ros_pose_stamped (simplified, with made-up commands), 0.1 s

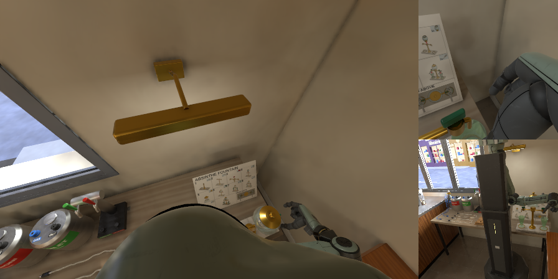R 136 -447 243, 29 39 -88, 70 -71 -9, 60, tips 20 2 149, 20 110 150, 8 52 89, -13 49 80. Base. Head -18 50. Camera 103 -24 1042, 61 -20 -77, -31 -95 0
pose: {position: {x: 0.1360, y: -0.4467, z: 0.2434}, orientation: {x: -0.901, y: -0.355, z: -0.212, w: 0.132}}
gripper: {position: 0.0598}
thumb: {thumb_x: 0.0195, thumb_y: 0.0021, thumb_z: 0.1488}
index: {index_x: 0.0195, index_y: 0.1097, index_z: 0.1497}
middle: {middle_x: 0.0078, middle_y: 0.0523, middle_z: 0.0893}
ring: {ring_x: -0.0134, ring_y: 0.0486, ring_z: 0.0798}
base: {forward: 0.0000, left: 0.0000, turn_left: 0.000}
head: {pan: -0.316, tilt: 0.872}

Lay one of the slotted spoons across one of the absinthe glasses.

pose: {position: {x: 0.1568, y: -0.4445, z: 0.2839}, orientation: {x: -0.892, y: -0.407, z: -0.163, w: 0.113}}
gripper: {position: 0.0458}
thumb: {thumb_x: 0.0195, thumb_y: 0.0122, thumb_z: 0.1468}
index: {index_x: 0.0195, index_y: 0.0991, index_z: 0.1467}
middle: {middle_x: 0.0077, middle_y: 0.0520, middle_z: 0.0897}
ring: {ring_x: -0.0133, ring_y: 0.0485, ring_z: 0.0799}
base: {forward: -0.0001, left: 0.0000, turn_left: 0.001}
head: {pan: -0.317, tilt: 0.874}
